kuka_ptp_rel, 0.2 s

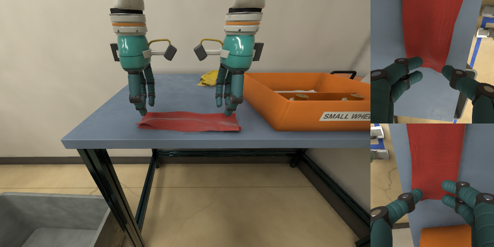R joints 90 44 -79 89 87 -80 63, 506 -101 59, 7 0 -100, 100 1 7, 26, tips 0 -22 145, 12 21 147, -12 21 146. L joints 114 41 -115 88 -69 56 -120, 512 100 58, 7 0 -100, -100 -1 -7, 27, tips 0 22 145, 12 -21 147, -12 -21 147. Torso joints 482. Base. Head 0 32. Camera 198 0 199, 85 0 -53, 0 -100 0

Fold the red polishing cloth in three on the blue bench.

R: PTP_REL {A1 -0.25, A2 -1.10, A3 0.17, A4 -2.95, A5 1.58, A6 -0.77, A7 -2.19}
L: PTP_REL {A1 -1.43, A2 -0.97, A3 1.05, A4 -3.35, A5 2.15, A6 2.09, A7 -2.99}
L: GRIP(27.0)
